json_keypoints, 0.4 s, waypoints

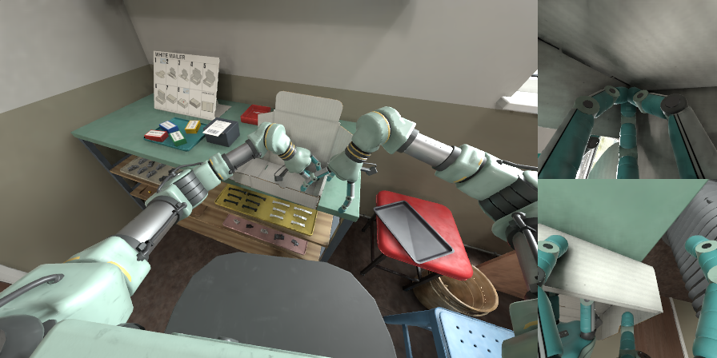R 495 -127 46, -6 31 -95, -94 30 16, 135, tips 0 -76 146, 65 37 147, -64 37 147. L 579 -108 25, 9 -70 -71, 55 63 -55, 0, tips 0 6 146, 4 -2 146, -5 -1 147. Base. Head 7 46. Camera 105 9 491, 69 8 -72, 12 -99 0
{"right": {"points": [501.9, -164.1, 159.7, 567.3, -150.4, 33.6, 422.0, -103.7, 58.0], "thumb": [0.0, -76.4, 146.4], "index": [65.1, 37.4, 146.7], "middle": [-64.3, 37.5, 146.9]}, "left": {"points": [568.8, -24.7, 110.8, 585.0, -102.0, 19.9, 573.9, -114.6, 30.9], "thumb": [0.0, 6.5, 145.7], "index": [4.4, -1.6, 146.3], "middle": [-5.2, -1.4, 146.5]}, "base": [0.0, 0.0, 0.000], "head": [0.117, 0.805]}

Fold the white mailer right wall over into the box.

{"right": {"points": [502.3, -159.8, 159.4, 568.4, -142.8, 34.5, 423.1, -100.7, 56.9], "thumb": [0.0, -74.2, 147.0], "index": [65.1, 37.3, 146.8], "middle": [-64.1, 36.9, 146.6]}, "left": {"points": [564.5, -38.0, 108.9, 594.0, -99.8, 4.1, 554.2, -144.2, 43.4], "thumb": [0.0, -24.5, 121.7], "index": [-33.4, 19.0, 104.6], "middle": [34.2, 19.0, 104.7]}, "base": [0.4, -0.1, 0.000]}
